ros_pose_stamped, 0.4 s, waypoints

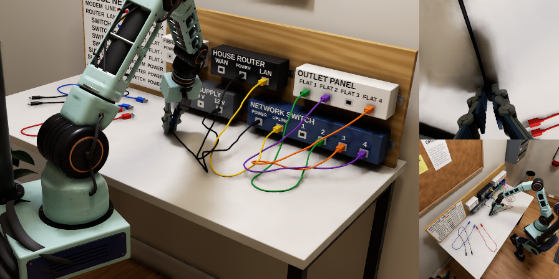R 460 361 829, 5 43 -90, -99 11 0, 11. Base. Camera -345 -1007 1492, 52 75 -41, 83 -55 4
pose: {position: {x: 0.4595, y: 0.3606, z: 0.8292}, orientation: {x: -0.651, y: 0.726, z: 0.148, w: 0.165}}
gripper: {position: 0.0105}
base: {forward: 0.0000, left: 0.0000, turn_left: 0.000}

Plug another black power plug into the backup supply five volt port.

pose: {position: {x: 0.4529, y: 0.3698, z: 0.8949}, orientation: {x: -0.576, y: 0.787, z: 0.130, w: 0.180}}
gripper: {position: 0.0001}
